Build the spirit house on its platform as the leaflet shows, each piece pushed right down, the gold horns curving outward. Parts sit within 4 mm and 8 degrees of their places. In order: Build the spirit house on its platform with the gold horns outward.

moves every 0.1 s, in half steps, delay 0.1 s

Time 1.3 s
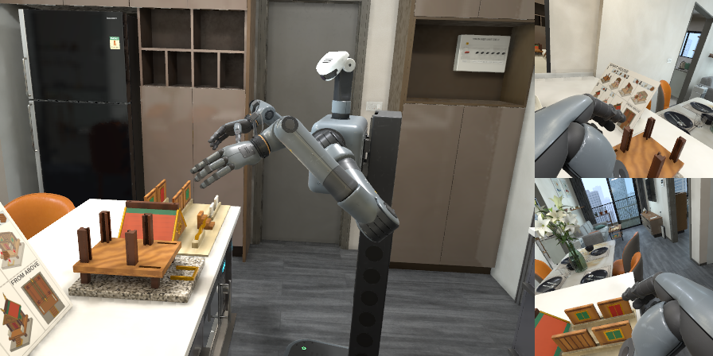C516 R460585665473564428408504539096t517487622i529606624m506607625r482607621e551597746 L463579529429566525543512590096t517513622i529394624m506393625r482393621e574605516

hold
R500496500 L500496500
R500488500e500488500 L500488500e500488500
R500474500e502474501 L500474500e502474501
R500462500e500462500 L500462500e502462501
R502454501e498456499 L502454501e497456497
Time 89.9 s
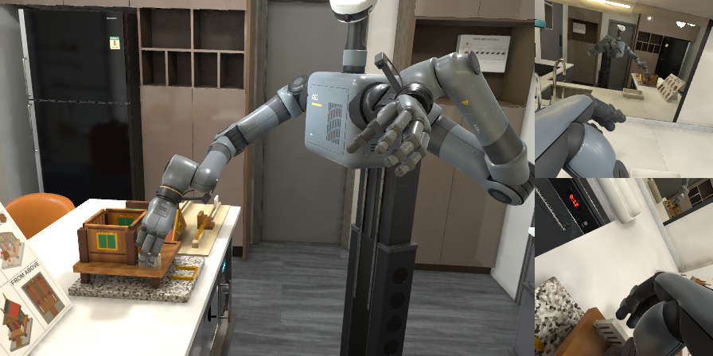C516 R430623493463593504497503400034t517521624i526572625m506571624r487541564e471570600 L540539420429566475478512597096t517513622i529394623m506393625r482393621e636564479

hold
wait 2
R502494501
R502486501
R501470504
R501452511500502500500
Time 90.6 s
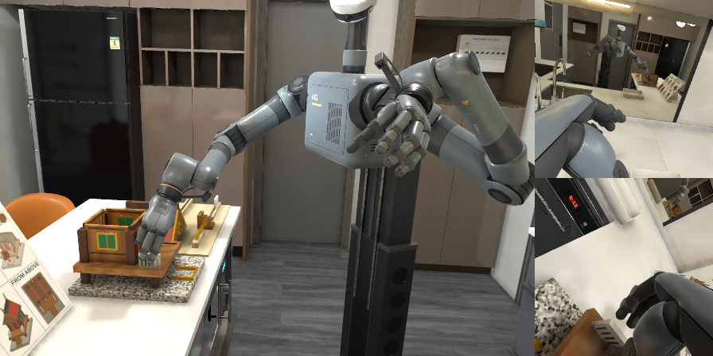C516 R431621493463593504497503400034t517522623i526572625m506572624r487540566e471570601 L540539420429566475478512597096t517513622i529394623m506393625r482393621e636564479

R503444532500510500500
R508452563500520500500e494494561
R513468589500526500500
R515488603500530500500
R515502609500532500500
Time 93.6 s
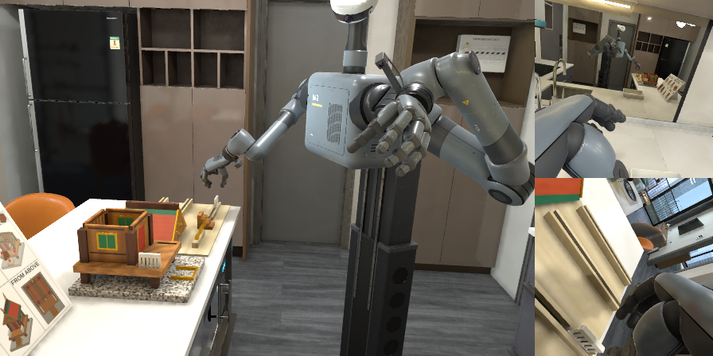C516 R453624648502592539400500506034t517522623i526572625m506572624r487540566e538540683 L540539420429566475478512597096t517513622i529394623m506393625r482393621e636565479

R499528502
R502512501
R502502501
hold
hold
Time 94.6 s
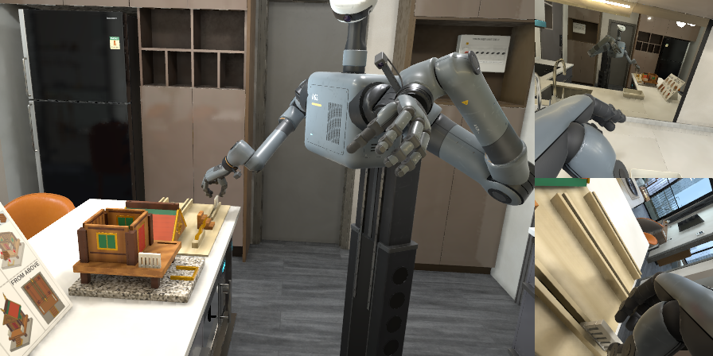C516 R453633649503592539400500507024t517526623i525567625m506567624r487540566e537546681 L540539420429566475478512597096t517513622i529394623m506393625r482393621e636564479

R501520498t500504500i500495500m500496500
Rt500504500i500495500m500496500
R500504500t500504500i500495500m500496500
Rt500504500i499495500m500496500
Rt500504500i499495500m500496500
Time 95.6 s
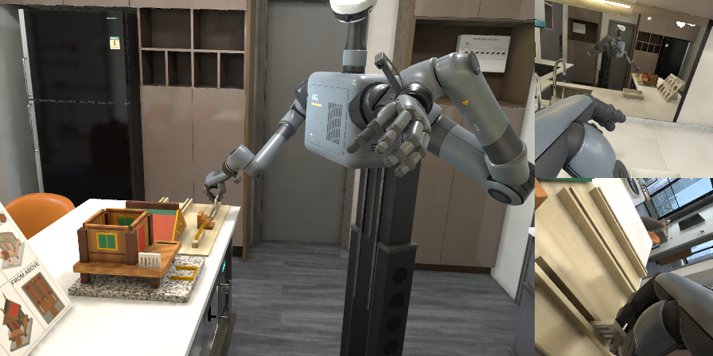C516 R453636649503592539400500507006t517533624i524556624m506555625r487540566e537549681 L540539420429566475478512597096t517513622i529394623m506393625r482393621e636564479

Rt503529489i499485495m500490494r500500497
Rt505536483i498480491m500484492
Rt505534483i498479490r500500497
R502496501m500484491r500500497
R502486501r500500497
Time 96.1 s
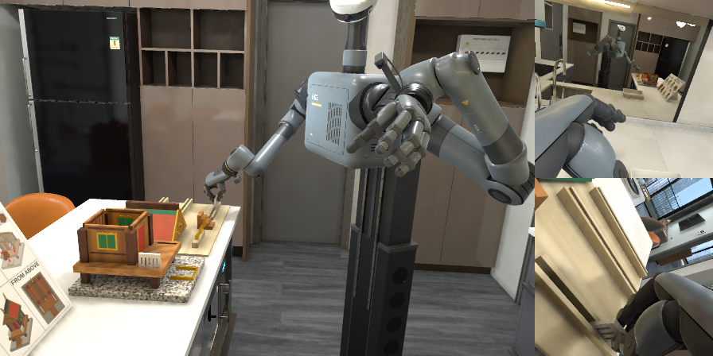C516 R453636649503592539400500507002t516537623i524555625m506555624r487540563e537549681 L540539420429566475478512597096t517513622i529394623m506393625r482393621e636564479

R501472498r500500497e496478505
R500450487500496500500e494466507
R499436470500488500500r500501497e495456509
R493442441501478498500
R488456417501470498500
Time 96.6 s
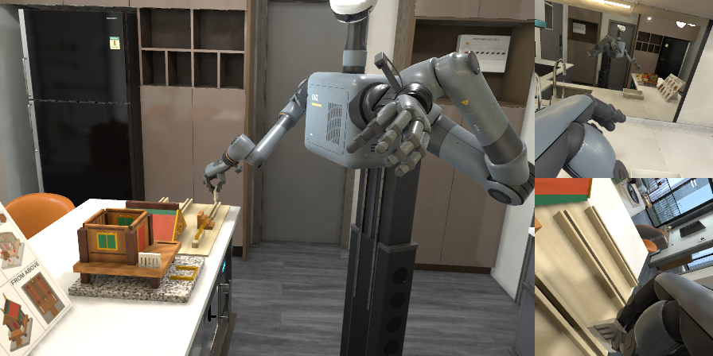C516 R453625644500592538400500501002t516537623i524555625m506555624r487541558e537542682 L540539420429566475478512597096t517513622i529394623m506393625r482393621e636565479

R483466403500464500500r500501499
R484474401500462500500e441490495
R484474401500462500500
R484474401498462499500
R486474402498462499500
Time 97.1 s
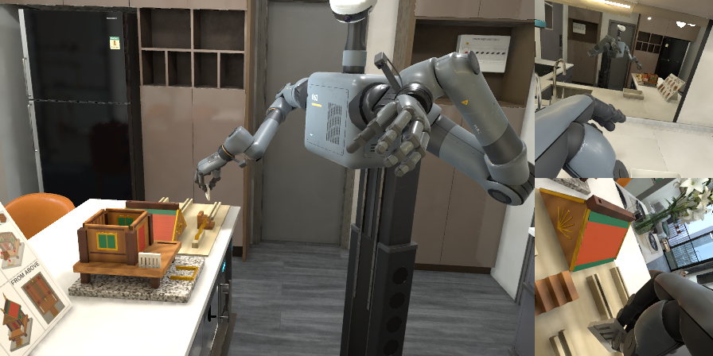C516 R448616618487592537405500467002t516537623i524555625m506555624r487542557e523539681 L540539420429566475478512597096t517513622i529394623m506393625r482393621e636565479

R486474402498462499500
R486474402498462499500
R486474402498464499500
R484474401498464499500
R483474403498462499500
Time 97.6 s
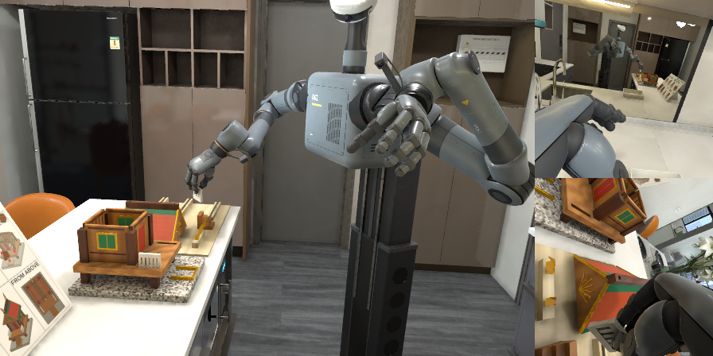C516 R444609591476592530422501437002t516537623i524555625m506555624r487542557e508547676 L540539420429566475478512597096t517513622i529394623m506393625r482393621e636565479

R483474403498462499500
R485474404498462499500
R486474402498462499500
R486474402498462499500t506533484i498478490m500485492r500501499
R483474403498462499500
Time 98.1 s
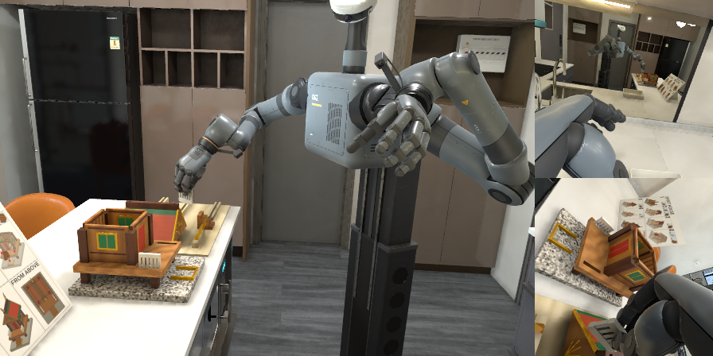C516 R439602564468593520450501413002t516537623i524555625m506555624r486542557e492557663 L540539420429566475478512597096t517513622i529394623m506393625r482393621e636565479

R483476403498462499500
R485484404498464499500
R484500407498464499500
R485528418498468499500
R488556436498474501500
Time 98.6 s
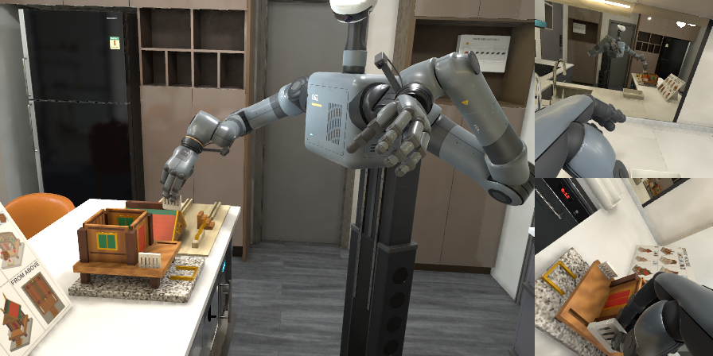C516 R434600537463593507482501402002t516537623i524555625m506555624r486543556e477561646 L540539420429566475477512597096t517513622i529394623m506393625r482393621e636565479

R493574460499484502500
R497576482500492500500
R499560496498498499500
R499540502
R499520502
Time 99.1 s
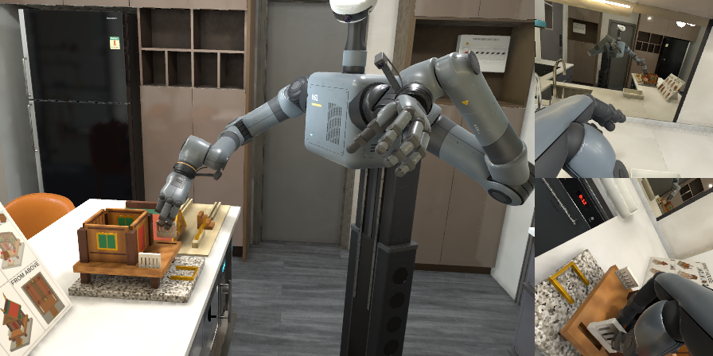C516 R433617529463593503493500400002t516537623i524555625m506555624r486543556e476568637 L540539420429566475478512597096t517513622i529394623m506393625r482393621e636565479

hold
Rt507533484i498477489
hold
hold
R499502502498500499500
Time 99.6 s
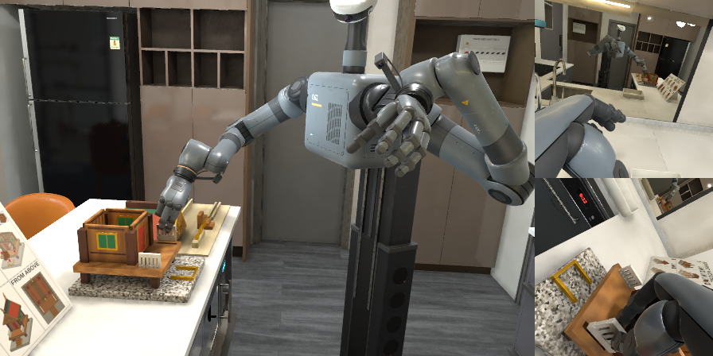C516 R433618529463593503493500400002t517537623i524554625m506555624r486543556e477569637 L540539420429566475478512597096t517513622i529394623m506393625r482393621e636565479

R500502500496500499500
R501502498494500500500
R501504498494500500500
R500506500
R498506499
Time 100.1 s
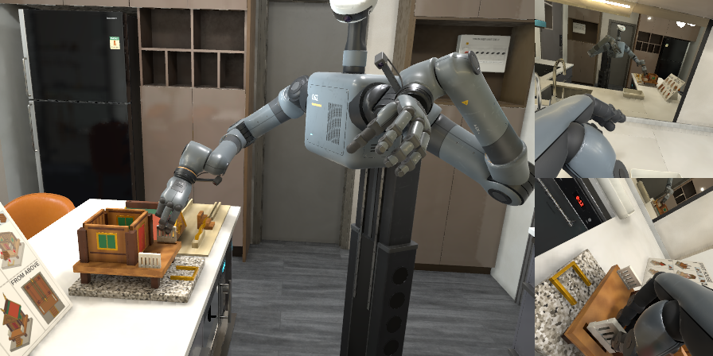C516 R433619529463593499493496400002t517537623i524554625m506555624r486543556e478570638 L540539420429566475478512597096t517513622i529394623m506393625r482393621e636565479

R500508500
R500510500
R500508500
R500506500
R500506500
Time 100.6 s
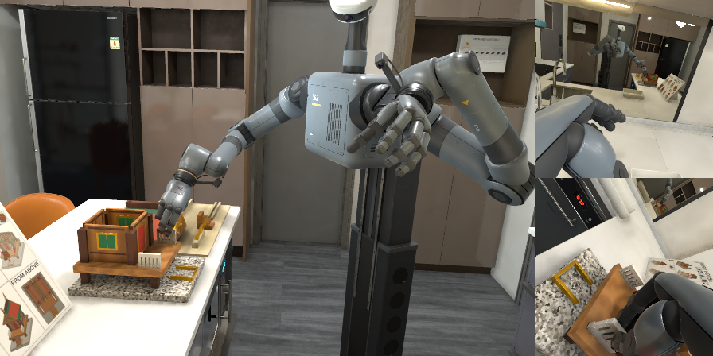C516 R433621529463593499493496400002t517537623i524554625m506555624r486543556e479571638 L540539420429566475478512597096t517513622i529394623m506393625r482393621e636565479

hold
hold
R498510501
R498516501501498498500
R499522502
R498526501t506532484i498477488m500486493
